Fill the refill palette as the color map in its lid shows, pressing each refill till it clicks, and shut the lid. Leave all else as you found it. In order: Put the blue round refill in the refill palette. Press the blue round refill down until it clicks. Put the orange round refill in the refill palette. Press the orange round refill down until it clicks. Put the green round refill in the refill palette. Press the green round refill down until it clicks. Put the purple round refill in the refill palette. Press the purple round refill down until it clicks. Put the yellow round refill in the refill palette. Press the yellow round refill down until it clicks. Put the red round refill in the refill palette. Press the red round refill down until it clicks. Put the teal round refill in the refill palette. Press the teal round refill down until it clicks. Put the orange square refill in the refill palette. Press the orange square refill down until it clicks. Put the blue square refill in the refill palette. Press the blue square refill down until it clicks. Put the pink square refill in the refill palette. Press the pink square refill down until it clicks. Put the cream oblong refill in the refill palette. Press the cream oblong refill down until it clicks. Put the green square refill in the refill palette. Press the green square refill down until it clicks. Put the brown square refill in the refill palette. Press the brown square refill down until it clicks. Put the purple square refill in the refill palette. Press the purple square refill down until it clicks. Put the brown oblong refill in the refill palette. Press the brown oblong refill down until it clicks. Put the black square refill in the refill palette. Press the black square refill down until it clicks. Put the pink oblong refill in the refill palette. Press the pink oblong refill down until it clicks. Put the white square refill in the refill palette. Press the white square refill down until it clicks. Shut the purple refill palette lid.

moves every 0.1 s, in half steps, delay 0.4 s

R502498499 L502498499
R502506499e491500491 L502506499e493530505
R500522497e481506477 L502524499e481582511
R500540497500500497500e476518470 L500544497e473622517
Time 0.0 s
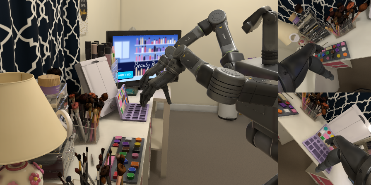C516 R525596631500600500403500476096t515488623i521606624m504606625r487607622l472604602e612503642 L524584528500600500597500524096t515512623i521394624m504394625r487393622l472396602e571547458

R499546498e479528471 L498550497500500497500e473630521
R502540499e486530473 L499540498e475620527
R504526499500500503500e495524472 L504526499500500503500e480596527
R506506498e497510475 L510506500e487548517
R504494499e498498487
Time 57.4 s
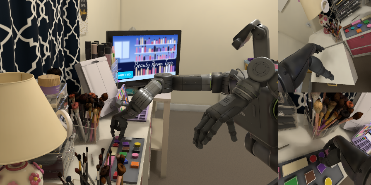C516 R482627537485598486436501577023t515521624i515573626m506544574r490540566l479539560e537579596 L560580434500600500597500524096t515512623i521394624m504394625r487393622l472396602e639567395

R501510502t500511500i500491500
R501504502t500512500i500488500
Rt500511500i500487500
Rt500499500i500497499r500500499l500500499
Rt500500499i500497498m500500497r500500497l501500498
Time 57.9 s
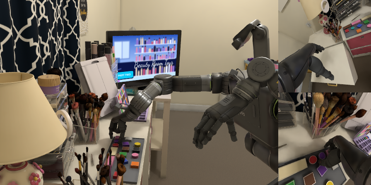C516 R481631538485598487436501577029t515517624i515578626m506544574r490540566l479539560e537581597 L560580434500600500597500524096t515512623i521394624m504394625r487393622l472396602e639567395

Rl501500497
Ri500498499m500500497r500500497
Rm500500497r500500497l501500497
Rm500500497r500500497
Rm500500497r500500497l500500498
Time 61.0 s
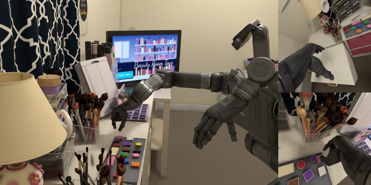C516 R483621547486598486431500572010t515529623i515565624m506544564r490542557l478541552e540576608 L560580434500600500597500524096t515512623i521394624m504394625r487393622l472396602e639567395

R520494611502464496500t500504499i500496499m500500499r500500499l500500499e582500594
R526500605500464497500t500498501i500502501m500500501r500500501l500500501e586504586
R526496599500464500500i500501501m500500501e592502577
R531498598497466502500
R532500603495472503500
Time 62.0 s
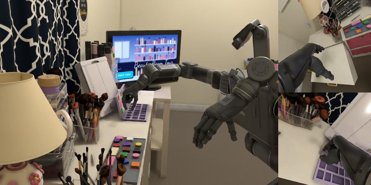C516 R495617606498599485401500515009t515530625i516564626m506543574r490540566l479539560e580574657 L560580434500600500597500524096t515512623i521394624m504394625r487393622l472396602e639567395

R503534594
R502540565
R500538534501500502500
R501522512
hold
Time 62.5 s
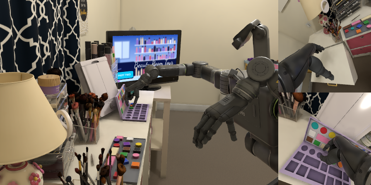C516 R495623635495598479401497510009t515530625i516564626m506543574r490540566l479539560e597574664 L560580434500600500597500524096t515512623i521394624m504394625r487393622l472396602e639567395

hold
hold
hold
hold
R502496496
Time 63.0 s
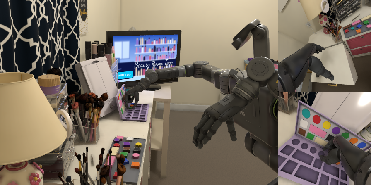C516 R495629642494598479401496510009t515530625i516564626m506543574r490540566l479539560e599574664 L560580434500600500597500524096t515512623i521394624m504394625r487393622l472396602e639567395

R501496494
hold
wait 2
R508478494t500496500i499503500
R514458485t500494500i499506500
R510454456
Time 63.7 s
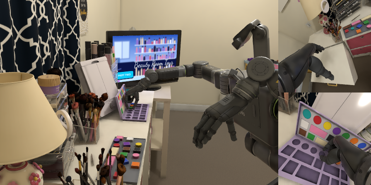C516 R495629641494598480401496510009t515530625i516564626m506543574r490540566l479539560e599574664 L560580434500600500597500524096t515512623i521394624m504394625r487393622l472396602e639567395

R506466422
R500480400499500498500
R495490393
R494496391500500497500
R492496393
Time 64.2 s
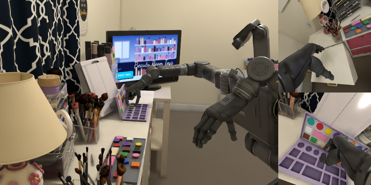C516 R497623637494598480401496510016t515525625i515568626m506544574r490540566l479539560e600574665 L560580434500600500597500524096t515512623i521394624m504394625r487393622l472396602e639567395

R491494391499500498500e433500474
R489496392
R485494393500500500500
R485500393500500497500
R482498395
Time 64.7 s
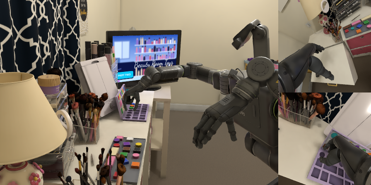C516 R495620609495598480401497510017t515524625i515569626m506544574r490540566l479539560e588575661 L560580434500600500597500524096t515512623i521394624m504394625r487393622l472396602e638567395

R479498395499502498500
R477498396e424498431
R477500396e428496426
R477498396500500500500
R480502396
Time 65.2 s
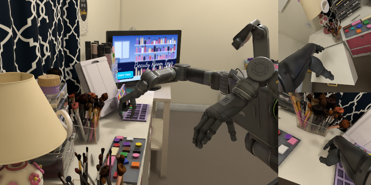C516 R491620578497598479401499510017t515524625i515570626m506544574r490540566l479539560e568576650 L560580434500600500597500524096t515512623i521394624m504394625r487393622l472396602e638567395

R478504400
R479512409500500500500
R489522439e471506442
R496528471
R500520493
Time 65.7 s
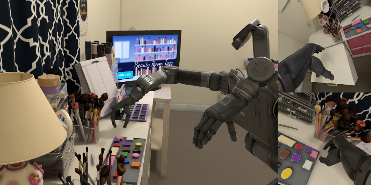C516 R484621550498598479401500511017t515524625i515570626m506544574r490540566l479539560e550576630 L560580434500600500597500524096t515512623i521394624m504394625r487393622l472396602e639567395

hold
hold
hold
hold
hold
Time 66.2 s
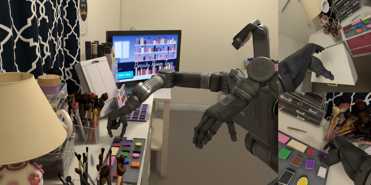C516 R482626538498598479401501511017t515524625i515570626m506544574r490540566l479539560e543578617 L560580434500600500597500524096t515512623i521394624m504394625r487393622l472396602e639567395

R501498504
hold
R501498504
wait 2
R503498500
R503504500
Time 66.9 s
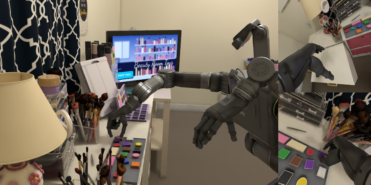C516 R482627539498598479401501511017t515524625i515570626m506544574r490540566l479539560e543578618 L560580434500600500597500524096t515512623i521394624m504394625r487393622l472396602e639567395

R504514499
R503520500
R503518500
R501512502t500503499i500496499
R501508502t501507499i501492498m500500499r500500499l500500499
R501502502t500503500i500496500m500500501r500499500
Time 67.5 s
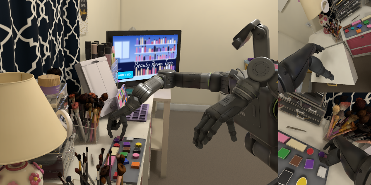C516 R482628539498598479401501511017t515524625i515570626m506544574r490540566l479539560e543579618 L560580434500600500597500524096t515512623i521394624m504394625r487393622l472396602e639567395

Rt500501500i500498500m500500501
Rt500505499i501494499m500500498r500500498l500500499
Rt500507498i501493498r500500497l501500497
Rt500508498i501492498m500500497r500500497
R501486502m500500497r500500497l501501497
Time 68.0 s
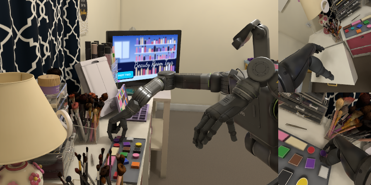C516 R482631538498598479401500511014t515526624i515567626m506543574r490540566l479539559e543581618 L560580434500600500597500524096t515512623i521394624m504394625r487393622l472396602e639567395

R502464503m500500497r500500497
R506448523m500500497r500500497l500500498
R514446554m500500497r500501497l500500498e521474547
R520460584e537478569
R524480603501500502500m500500497l500501499e552490583
R525492610e562498586
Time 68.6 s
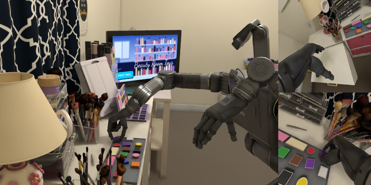C516 R482630538498598479401501511013t515527624i515566625m507544570r490540562l479540556e543580618 L560580434500600500597500524096t515512623i521394624m504394625r487393622l472396602e639567395

R526498612500498500500m500501498r499501499l500501499e569500583
R526498612498498501500e575500577
R526496612e578498572
R526498612501500502500e580498564
R522496610
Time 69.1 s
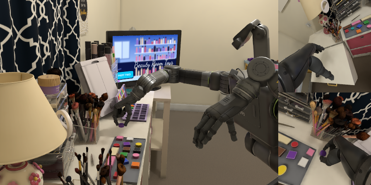C516 R487620560497598480401499511013t515527624i515566625m507544565r490541559l479541553e554576636 L560580434500600500597500524096t515512623i521394624m504394625r487393622l472396602e639567395

R520498611501498502500
R519498612
R516498612
R511500612500500503500
R509502612
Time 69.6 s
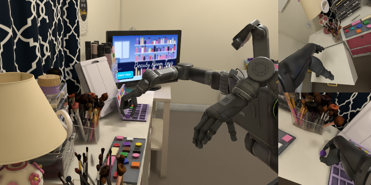C516 R493620590496598479401498510013t515527624i515566625m507545564r490541558l478541552e575575655 L560580434500600500597500524096t515512623i521394624m504394625r487393622l472396602e639567395

R510500613
R508506605
R501516595
R497528571
R491538536
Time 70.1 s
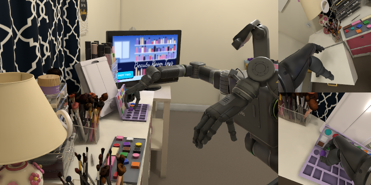C516 R496621617494598479401496510013t515527624i515566625m507545564r490541558l478541552e594575663 L560580434500600500597500524096t515512623i521394624m504394625r487393622l472396602e638567395

R490530510t502507499r500501499
R496514501
hold
hold
hold
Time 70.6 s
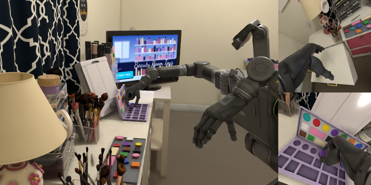C516 R496627642494598479401496510013t515527624i515566625m507545564r490541558l478541552e600574664 L560580434500600500597500524096t515512623i521394624m504394625r487393622l472396602e638567395

hold
hold
R502496496t500508498
hold
hold
hold
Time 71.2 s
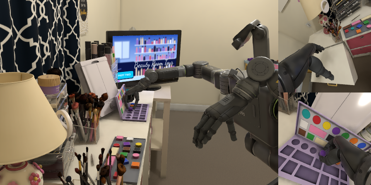C516 R495629642494598479401496510013t516527624i515565625m507545564r490542557l478541552e599574664 L560580434500600500597500524096t515512623i521394624m504394625r487393622l472396602e638567395

R502502499
R502504499
R502504499t499507498
R502502499t499505499i500494499
R502502499t500502500i500498500
Rt501500500i500501500
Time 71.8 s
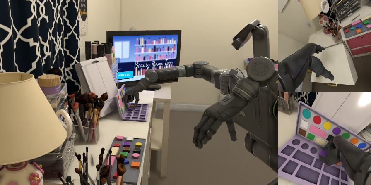C516 R495629641494598479401496510013t516527624i515566625m507545564r490542557l478541552e599574664 L560580434500600500597500524096t515512623i521394624m504394625r487393622l472396602e638567395

Rt501499500
Rt500498500i500502500
Rt500497500i500502500
hold
Rt500499500i500502500m500499504r500500502l500499502
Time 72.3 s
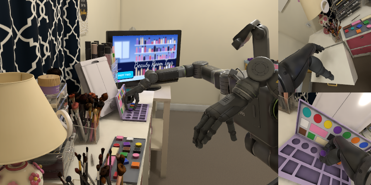C516 R495631641494598479401496510014t516526625i515567626m507545564r490542557l478541552e598574664 L560580434500600500597500524096t515512623i521394624m504394625r487393622l472396602e638567395

Rm500500506r501497504l500500503
Rt499500500m500500506r500498506l500500504
Rm500500502l500500503
Rm500500502r500501503
Rm499500502r500500502l500500502
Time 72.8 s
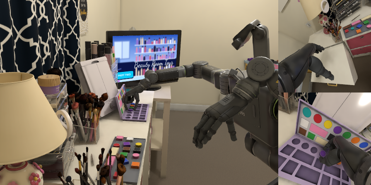C516 R495631641494598479401496510019t516523624i515570626m507544567r490542558l478541553e598574664 L560580434500600500597500524096t515512623i521394624m504394625r487393622l472396602e638567395

R502496499r500500502
R503484500m500500502r500500502
R504474499m500500502l501499501
R519478496499500496500l501498501
R533490494500500493500m500500501l501499500
R531504495500500493500l500499501
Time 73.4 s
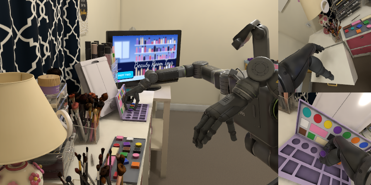C516 R495630641494598479401496510019t515523624i515571626m506544572r490540565l478541558e598574664 L560580434500600500597500524096t515512623i521394624m504394625r487393622l472396602e638567395

R520512498
R509520499
R504524499
R504526499
R504530499i500501500
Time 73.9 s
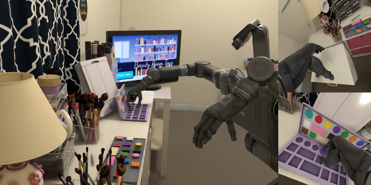C516 R500628641498598479400500510019t515523624i515571626m506544574r490540566l479539559e602574665 L560580434500600500597500524096t515512623i521394624m504394625r487393622l472396602e638567395

R504530499
hold
hold
R504508499i500502502
R505486497t500496500i499507502
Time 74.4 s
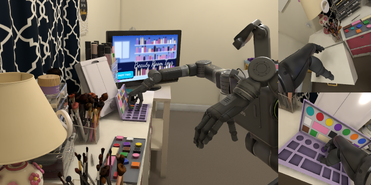C516 R500630641496598479401498510018t515523624i515569625m506544574r490540566l478539560e603573665 L561580434500600500597500524096t515512623i521394624m504394625r487393622l472396602e638567395

R503462483t500493500i499510501
R500442463i500508500
R506454429502500499500i500502499
R508478401504500499500
R507492389507500500500
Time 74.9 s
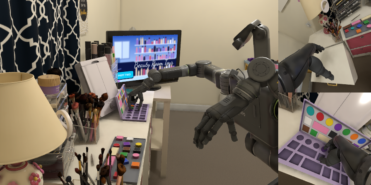C516 R501629641498598479400500510020t515523624i515572626m506544574r490540566l478539560e603573665 L560580434500600500597500524096t515512623i521394624m504394625r487393622l472396602e638567395

R506496388507500500500i500499500
R506498388507500500500
R507498387508500497500e429504477
R509498385509500499500e421500468
R509496385507500500500
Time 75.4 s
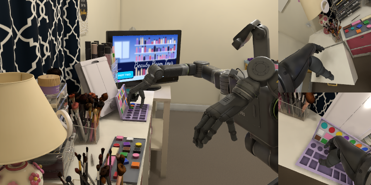C516 R502621624498598481400500510029t515517624i515578625m506544574r490540566l478539560e598574664 L560580434500600500597500524096t515512623i521394624m504394625r487393622l472396602e638567395

R509500388507500500500
R507496387509500499500
R509498388509502499500
R507498387507500500500e409496417
R507498387507500500500e414492411
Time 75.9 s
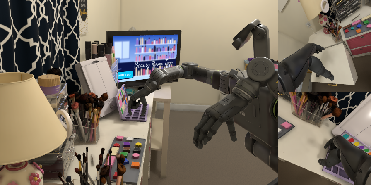C516 R504621594499599489401500510029t515516624i515577625m506544574r490540566l478539560e579575657 L560580434500600500597500524096t515512623i521394624m504394625r487393622l472396602e638567395

R509496388507500500500e422494401
R510498390506500498500e431498397
R508498391e441498397
R509504395e452502399
R507510404500500500500e463506406
